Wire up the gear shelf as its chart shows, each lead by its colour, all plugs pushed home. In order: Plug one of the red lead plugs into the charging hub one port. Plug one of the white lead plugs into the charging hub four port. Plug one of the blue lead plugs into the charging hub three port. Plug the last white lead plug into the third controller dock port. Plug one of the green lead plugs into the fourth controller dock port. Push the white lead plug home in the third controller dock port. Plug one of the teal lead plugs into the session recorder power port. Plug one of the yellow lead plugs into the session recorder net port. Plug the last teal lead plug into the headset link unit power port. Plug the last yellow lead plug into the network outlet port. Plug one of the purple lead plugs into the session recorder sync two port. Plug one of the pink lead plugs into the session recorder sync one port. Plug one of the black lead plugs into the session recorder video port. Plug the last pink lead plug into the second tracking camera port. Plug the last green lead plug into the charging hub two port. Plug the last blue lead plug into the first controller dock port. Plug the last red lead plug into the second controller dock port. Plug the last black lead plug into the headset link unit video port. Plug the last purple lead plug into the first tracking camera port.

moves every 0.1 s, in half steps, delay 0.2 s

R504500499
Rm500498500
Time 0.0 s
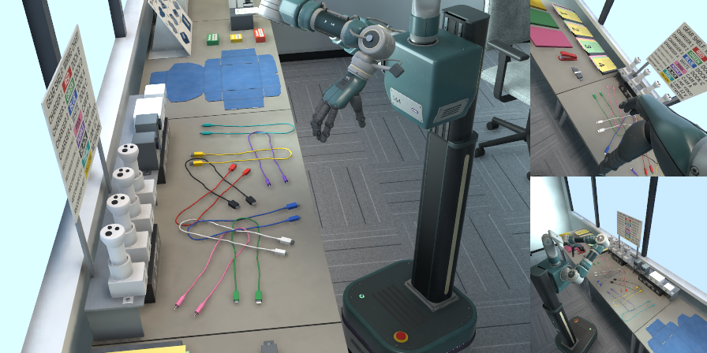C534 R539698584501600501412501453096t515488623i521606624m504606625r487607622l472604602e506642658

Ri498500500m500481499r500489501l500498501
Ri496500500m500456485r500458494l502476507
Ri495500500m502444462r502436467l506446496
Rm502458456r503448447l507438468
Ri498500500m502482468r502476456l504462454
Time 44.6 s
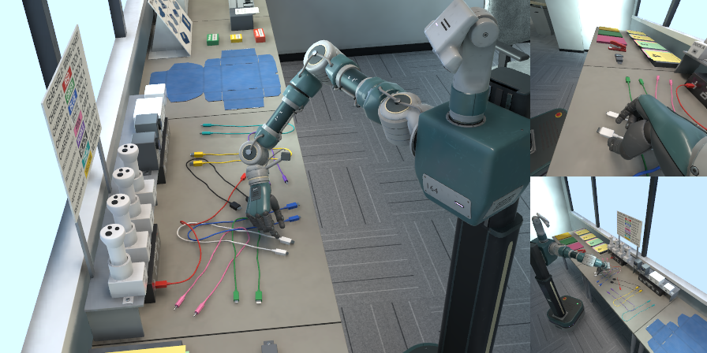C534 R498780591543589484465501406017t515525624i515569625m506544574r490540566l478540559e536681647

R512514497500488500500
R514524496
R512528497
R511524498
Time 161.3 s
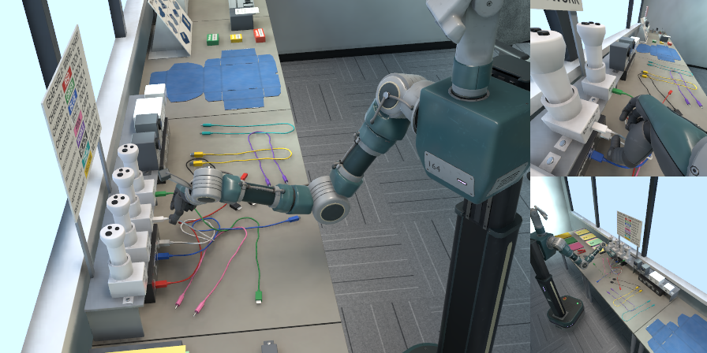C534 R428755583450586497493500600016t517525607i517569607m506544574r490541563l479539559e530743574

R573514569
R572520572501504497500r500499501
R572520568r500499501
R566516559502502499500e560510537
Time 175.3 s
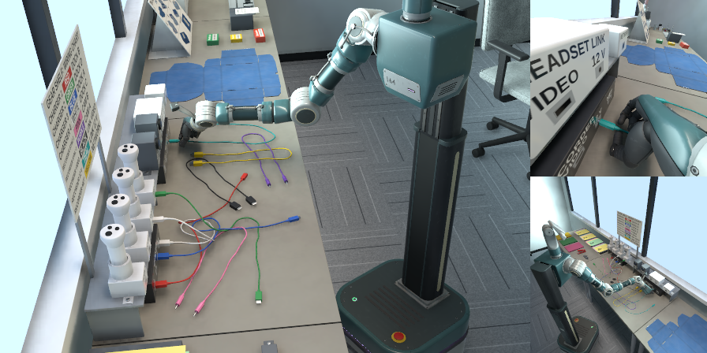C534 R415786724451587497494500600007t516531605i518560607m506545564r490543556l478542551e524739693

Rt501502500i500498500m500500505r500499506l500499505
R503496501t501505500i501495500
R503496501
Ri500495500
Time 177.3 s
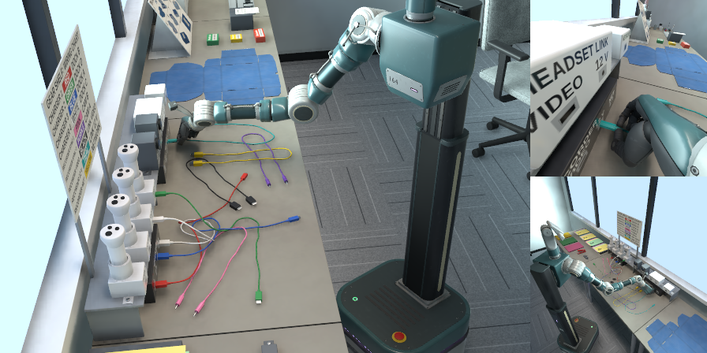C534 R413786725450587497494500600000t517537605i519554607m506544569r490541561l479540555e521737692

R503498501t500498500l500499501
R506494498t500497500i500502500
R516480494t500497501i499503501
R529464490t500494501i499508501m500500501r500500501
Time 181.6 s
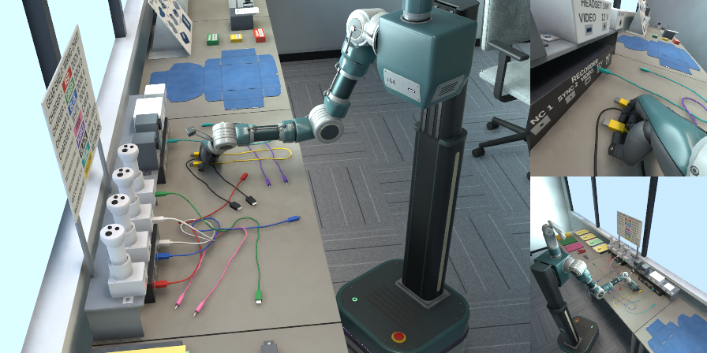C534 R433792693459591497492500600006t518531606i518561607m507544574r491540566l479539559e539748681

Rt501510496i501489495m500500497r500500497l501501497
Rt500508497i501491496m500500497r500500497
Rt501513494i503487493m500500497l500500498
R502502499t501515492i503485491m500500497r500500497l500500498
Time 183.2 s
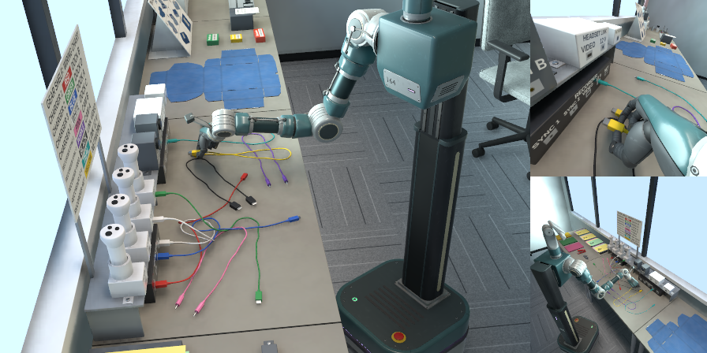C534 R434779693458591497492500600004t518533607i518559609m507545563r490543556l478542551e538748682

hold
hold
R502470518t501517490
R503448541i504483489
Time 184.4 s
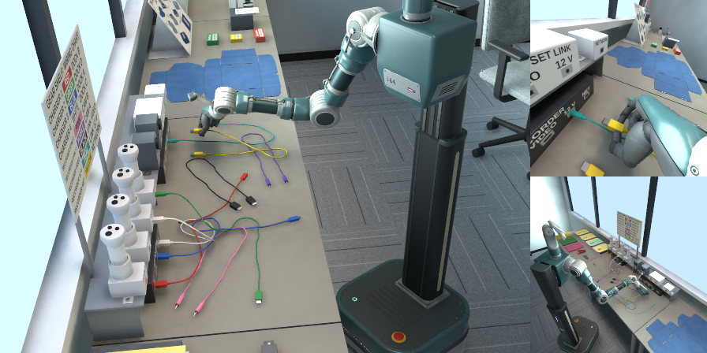C534 R433779727459591495489500599004t518533607i518559609m507545563r490543556l478542551e539745699

R458522538
R461512517500500500500
R472504504
R486500500
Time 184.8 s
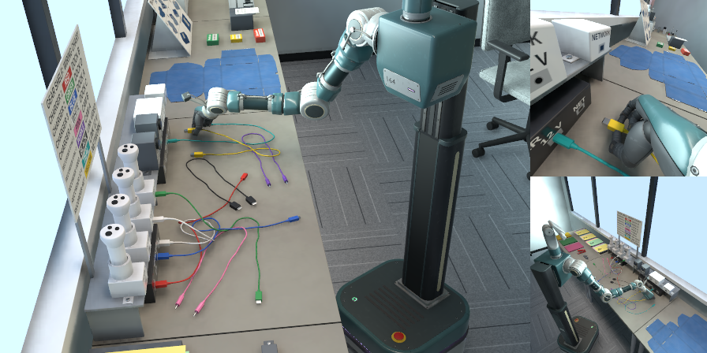C534 R424786739458591495487500599004t518533607i518559609m507545563r490543556l478542551e532741704

hold
hold
hold
hold
hold
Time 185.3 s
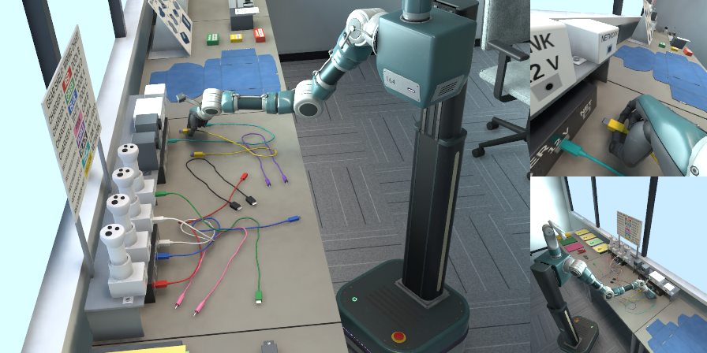C534 R421786739458591495487500599004t518533607i518559609m507545563r490543556l478542551e527738703

R503498498
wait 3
R479496497
R457496497
R459494496499500498500
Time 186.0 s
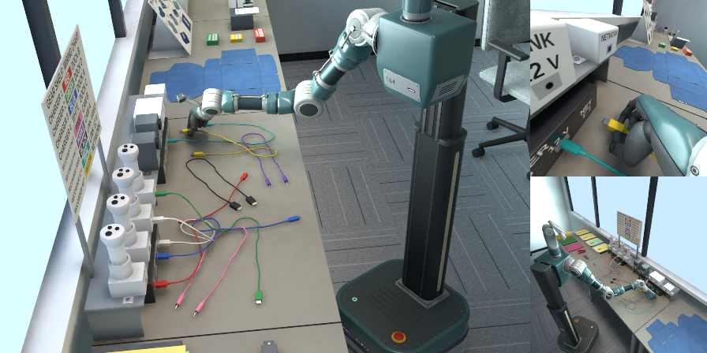C534 R421786739459591495487500599004t518533607i518559609m507545563r490543556l478542551e528738703

R476496497
R492496498
R500496500
hold
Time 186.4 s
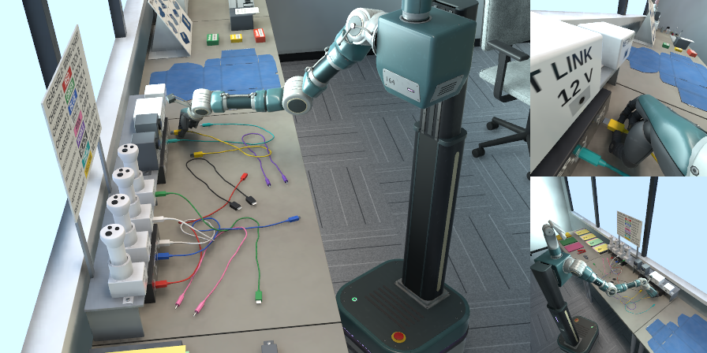C534 R413786738459591494487500599004t518533607i518559609m507545563r490543556l478542551e519733701

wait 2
R500496500
R498496501501500502500
R494496499
R493498497
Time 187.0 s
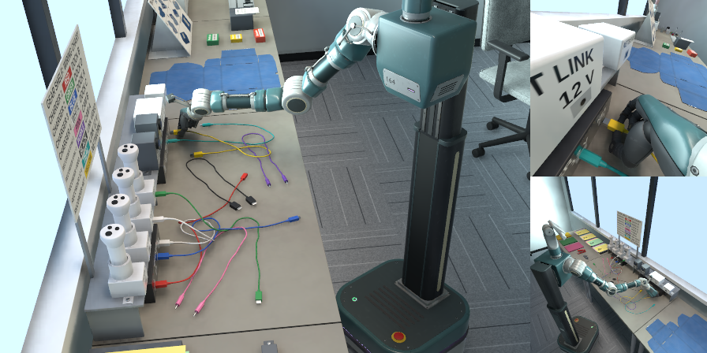C534 R413786738459591494487500599004t518533607i518559609m507545563r490543556l478542551e518733701

hold
hold
Ri504482488
hold
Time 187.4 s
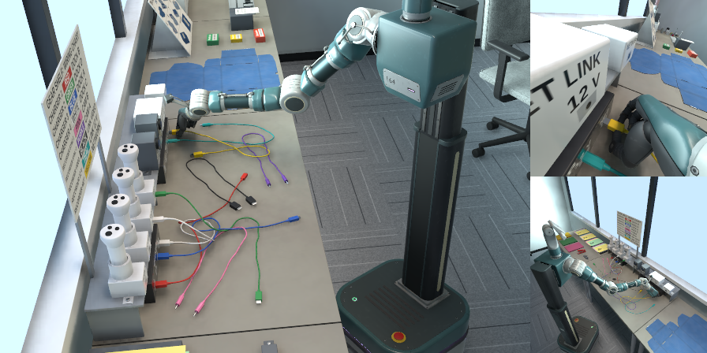C534 R411786739459591495487500599004t518533607i518559609m507545563r490543556l478542551e517732700

hold
R496496498
R491496497
R488494496
R487494494
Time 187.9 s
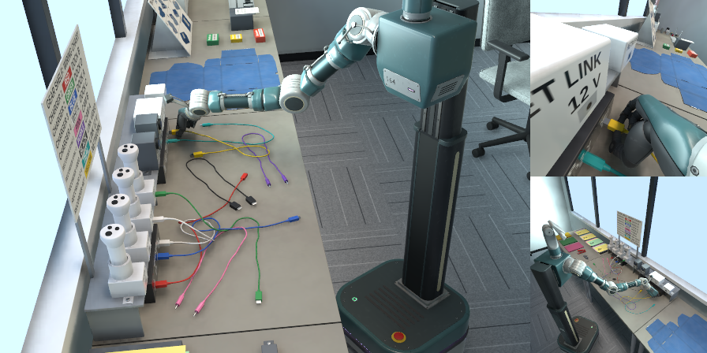C534 R411786739459591495487500599004t518533607i518559609m507545563r490543556l478542551e516731700

R491496497
hold
hold
hold
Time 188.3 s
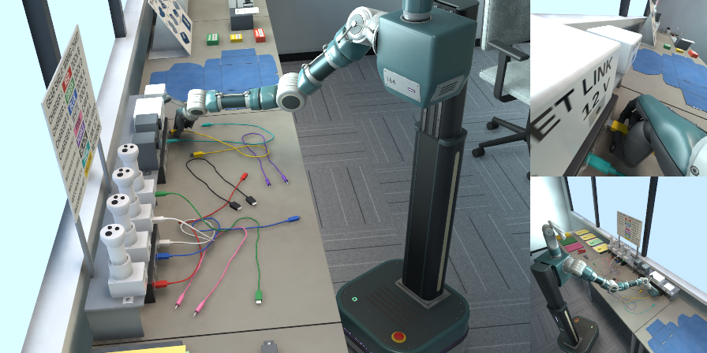C534 R409786739459591495487500599004t518533607i518559609m507545563r490543556l478542551e514730700

R502496499t501513493i503485491
R503498501t500505498i501495497
Rt500499500i499500500
R506498498t500498500i499501500
R519498499499504506500t501497500i500502500
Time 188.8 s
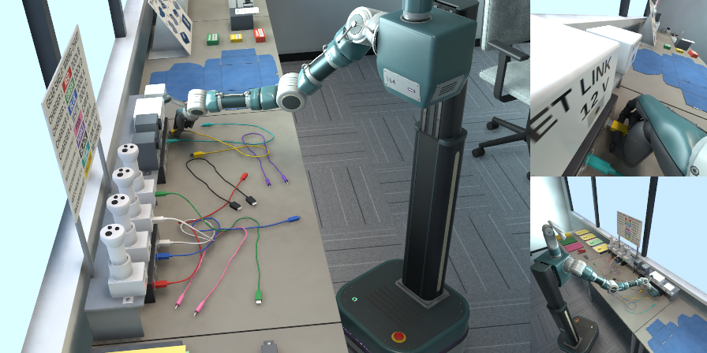C534 R409786739459591495487500599004t518533607i519559609m507545563r490543556l478542551e514730700

R532500501499508510500t500497500i500503500
R534500501499508513500
R527500501499506510500
R516500502499504506500t500501500i500502500m500499504r500498504l500499503
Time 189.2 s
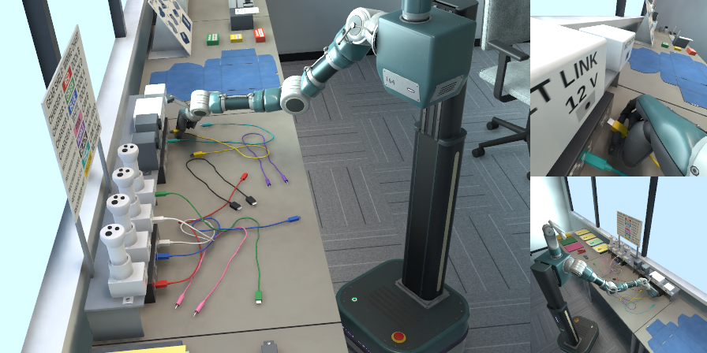C534 R412786738455589496490500599009t518530607i518562609m507545563r490543556l478542551e518733700

R506500501499502503500i500501499m500499506r500499503
R502498499m500500506r500498507l501498506
Rm500500506r500500504l500499504
Rm500500505r500500504l500500503
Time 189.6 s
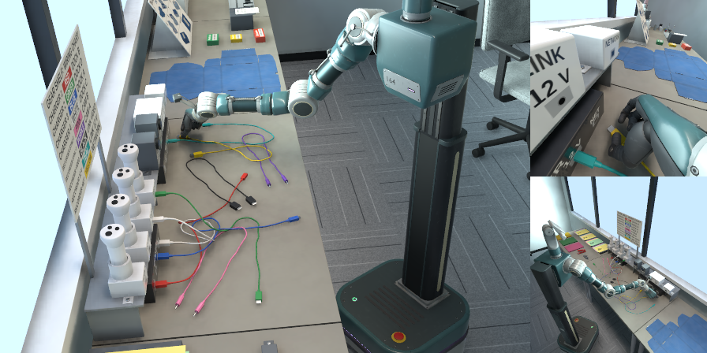C534 R415786739451587497493500600010t517530607i518564609m507544566r490542559l478541553e523736700

Rm500499504r500500502l500500502
R517484501t499496500i499503500r500500502
R540458502m500500501e539518519
R560444503t500497500r500499501l501500501e557524524
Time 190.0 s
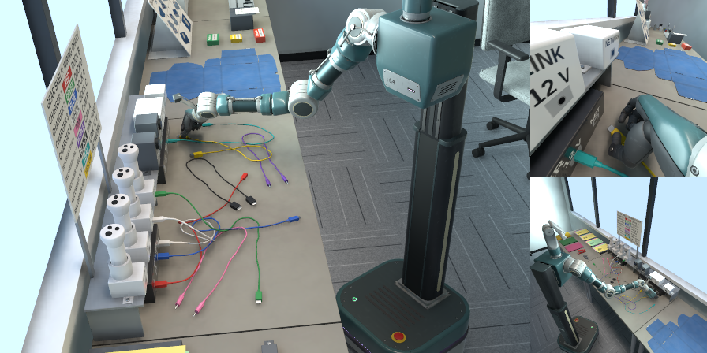C534 R415786739451587497493500600009t517530607i518564608m507544573r490541563l478540557e523736700

R564444503r500499501e558522522
R562452502m500500501e553516518
R556460501r500500501
R547466502r500500501l500499501
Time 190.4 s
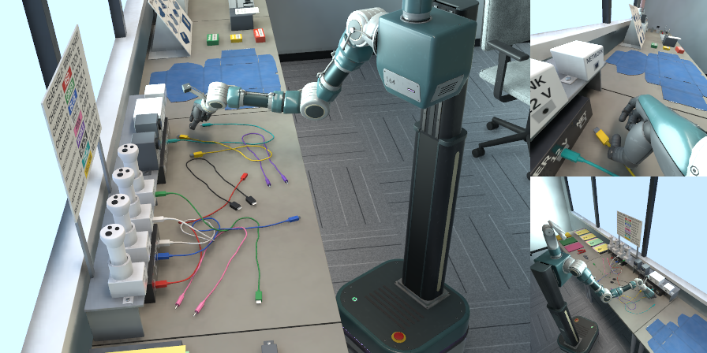C534 R425776740450587497493500600014t517526607i517567608m507544574r490541565l479540559e534741704

R540472502
R528480503
R516490502
R504496499
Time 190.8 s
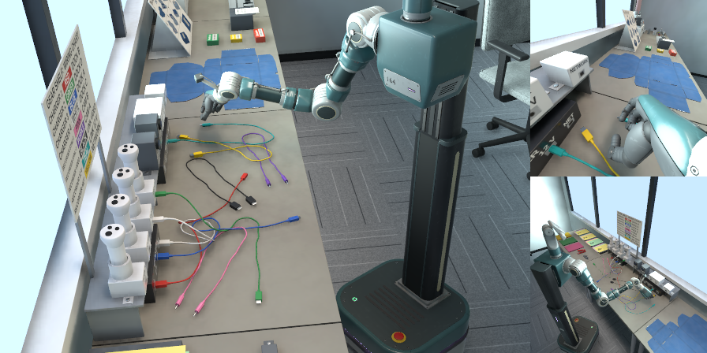C534 R435769740450587497493500600014t517526607i517567608m507544574r490540566l479539560e543744706

hold
hold
hold
hold
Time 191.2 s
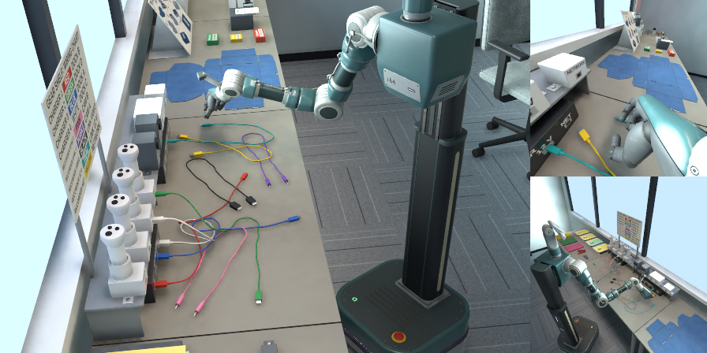C534 R437768740451587496493500600014t517526607i517567608m507544574r490540566l479539560e544744707

Rt500497504i499504506
Rt501488513i498516514
Rt501474517i498529516
Rt499467512i499532509
Rt499474504
Rt497487499i500509499
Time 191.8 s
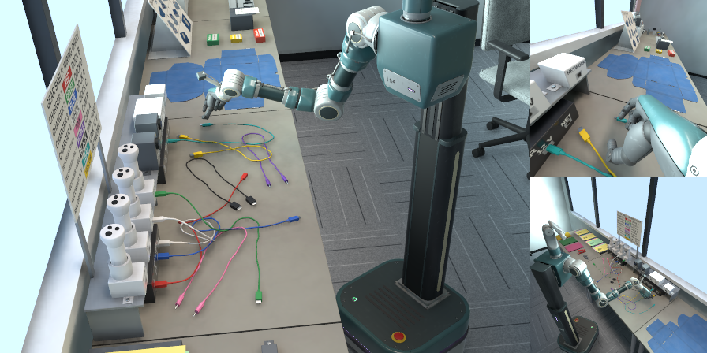C534 R437768740451587497493500600034t518515619i515584623m507544575r490540566l479539560e544744707

Rt498495498
hold
R499500498500502500500t499506501i500498501
R486506493502516499500t500512501i501494501
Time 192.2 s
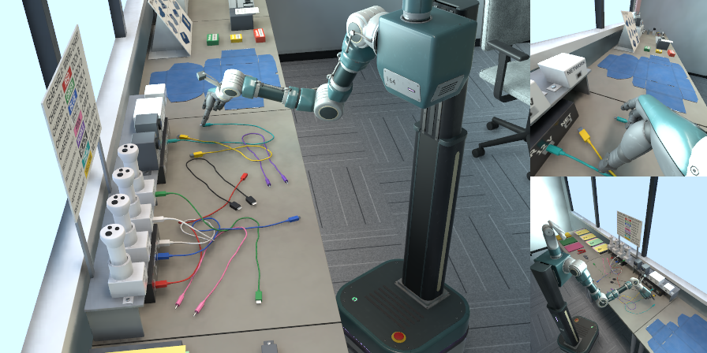C534 R437768740451587497493500600070t516489623i515605624m507544575r490540566l479539560e544744707

R471510486501528497500t500517501i500488501
R470508484501526497500t500514500i500487500
R479502490501518497500t500513500i500489500
R487502494499514498500t500514500i500489500
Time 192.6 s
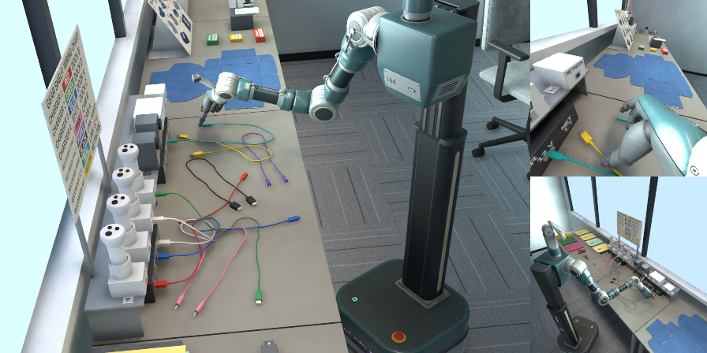C534 R434769739451587502504500600055t515500624i515597626m507544575r490540566l479539560e538743703

R488500493499512498500t500515500i500488500
R488502493499512498500t500512500i500488500
R486500493500512500500t500508500i500488500
R486500493502514499500t500501500i500495500m500500499
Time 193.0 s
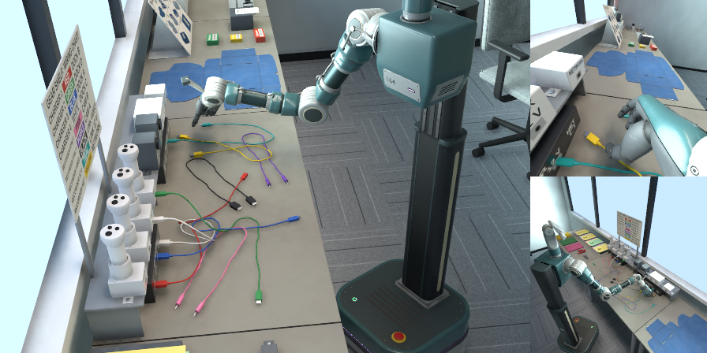C534 R429770738454588507515500599031t515517624i515582626m507544575r490540566l479539560e530741698

R487500494501514497500t501518495i502480495m500500497r500500498l500501498
R487500494499512498500t500501500i500496500m499500500r500499500l500501500
R487502494499512498500t501511497i502487497m499500500r500500499l500500499
R488506493500512500500t502522492i503478491m500500498r500500498l501500498
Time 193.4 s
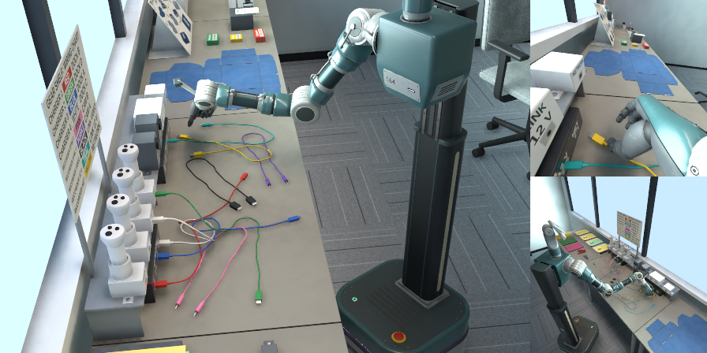C534 R426771737456589512525499597015t515526624i515568625m507544573r490540566l479539559e524739695

R489510495500510500500t500495501i499505501m500500501r500500501l501500501
R492516496500508500500r500500501
R496518498500506500500t499485504l500500502
R501524497
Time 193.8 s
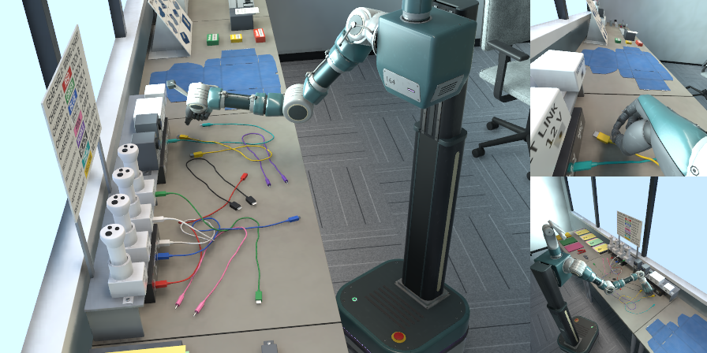C534 R423773736457589515533500594000t516540620i517553621m506544572r490540564l479539558e518735692

R502526499500502500500
R502520499
R502508499
hold
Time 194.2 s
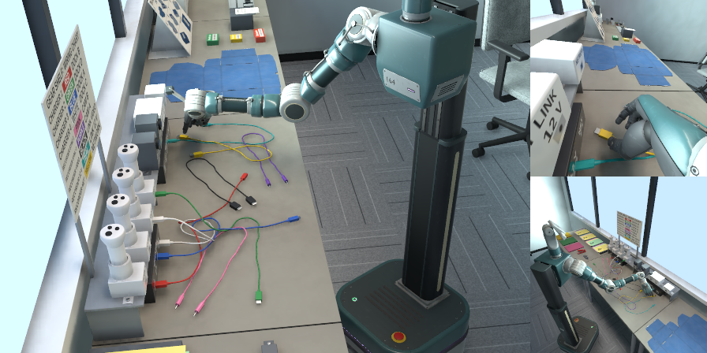C534 R422778735458589517536499593015t515525624i515568625m506544574r490540566l479539560e516734691

hold
hold
R498510504
R492520506500502500500
R492526506
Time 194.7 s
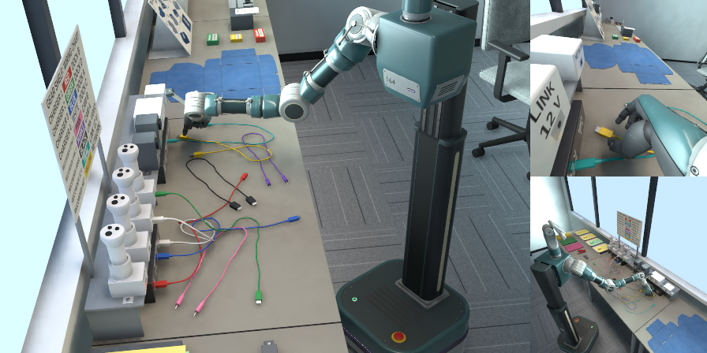C534 R422780735458589517536499593016t515525624i515568625m506544574r490540566l479539560e516734691

R494528502
R498522501
R499514503
hold
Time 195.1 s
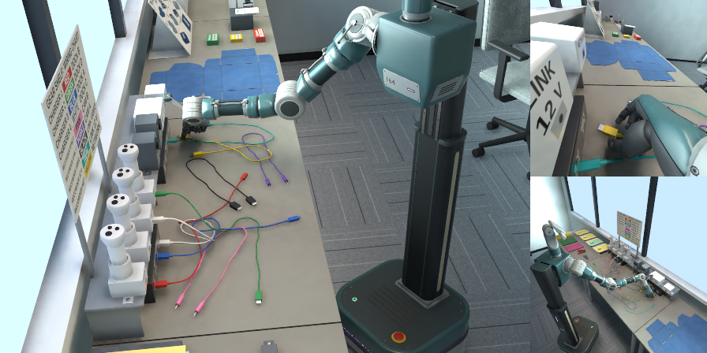C534 R419785736459589517537499593016t515525624i515568625m506544574r490540566l479539560e512731690

hold
Rt500503500i500498500
R502500499t500505500i500496500
Ri500496500
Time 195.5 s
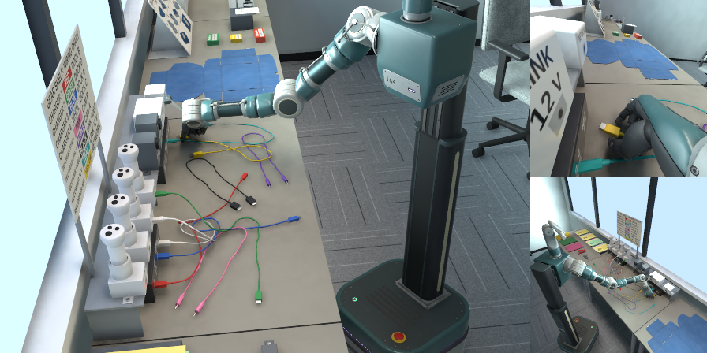C534 R419787737458589517537500593015t515525624i515568625m506544574r490540566l479539560e511730690

Rt499504500i500496500
Rt499504500i500495500
Rt499504500i500495500
Rt499505500i500495500
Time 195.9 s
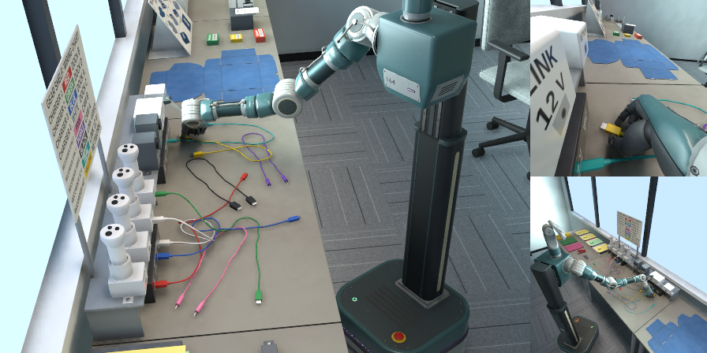C534 R418787737458589517537500593009t516529624i515563625m506543574r490540566l479539560e511730690

R504498499t499505500i500495500
R504490499t500504499i501496499
R506476498t500511496i502490496m500500498r500500498l500500498
R504448499t501513495i502487495m500500497r500500497l501500497
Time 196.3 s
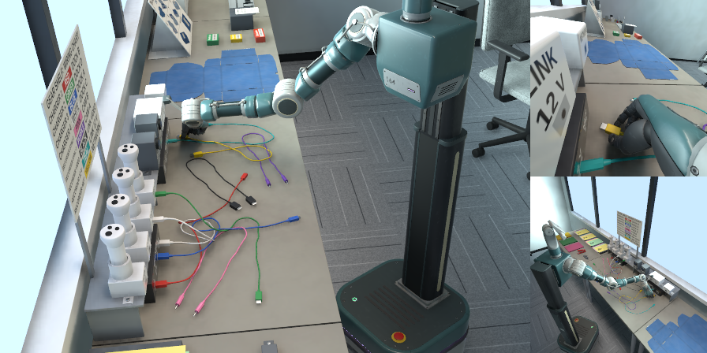C534 R418787737458589517537499593005t516532625i515560626m506543574r490540566l479539560e511730690

R504430499t501508497i501493497
R503444501m500500497r500500497l501501497
R503472501t501509498i501492498m500500497r500500497
Rt501508498i501493498m500500497l500500498
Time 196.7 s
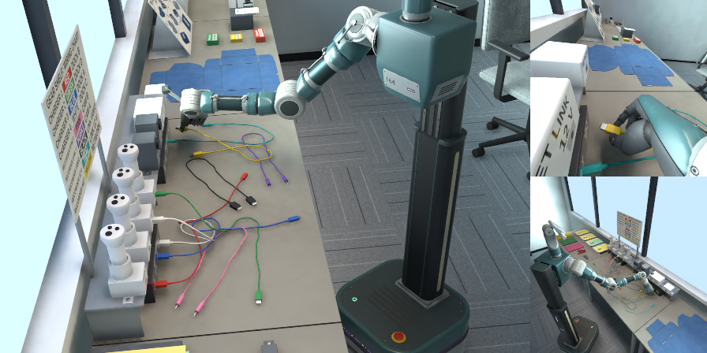C534 R419776737458589517537499593004t515532624i516559625m506544572r490540563l479539557e512731691

Rm500500497r500500497l500500498
Rm500500497l500500498
Rm500500497r500501497l500501498
R506496498
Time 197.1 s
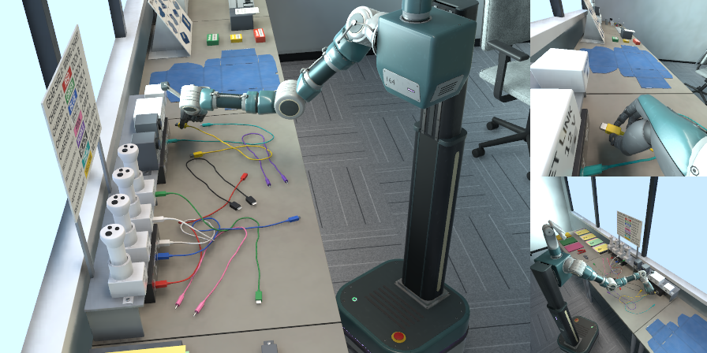C534 R419774737459589517537499593004t516532624i516559625m506544568r490540560l479540554e512731691

R514486503501492502500m500500497l500501498
R522480507499482503500r499501499e541526528
R525504512501468504500
R522534514502458506500m500501498r500501499l500501499
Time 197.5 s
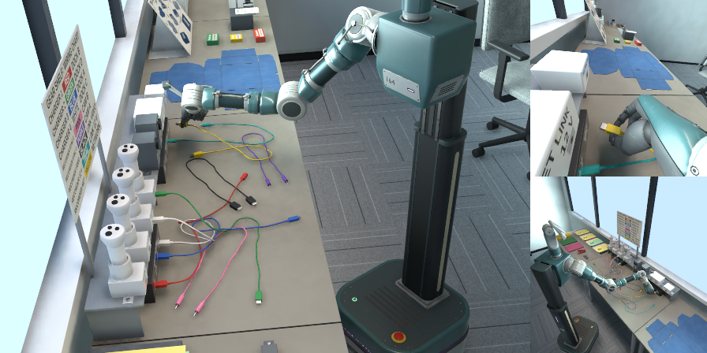C534 R420773737457589516533499594004t516532624i516559625m506544565r490541557l478541552e514733692

R514544510502458506500i501492497m500501499r500501499
R503536505500464507500
R484524501501476504500r500501499
R470514498501488502500i501493498
